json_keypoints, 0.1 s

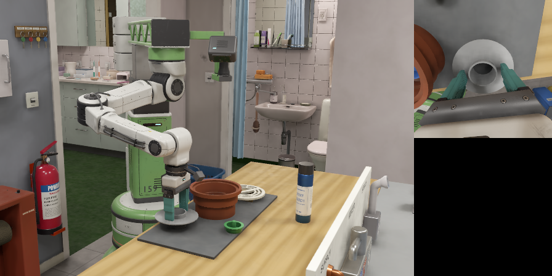R 784 -67 55, 0 1 -100, 73 -68 -1, 77. Base. Camera 2078 -364 591, -93 28 -22, 29 96 1
{"arm": {"points": [784.7, -67.2, 174.9, 748.7, -33.7, 55.2, 819.8, -99.5, 54.6]}, "base": [0.0, 0.0, 0.000]}

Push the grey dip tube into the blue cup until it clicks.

{"arm": {"points": [784.6, -67.2, 173.9, 757.2, -41.5, 54.1, 811.2, -91.6, 53.7]}, "base": [0.1, -0.1, 0.000]}
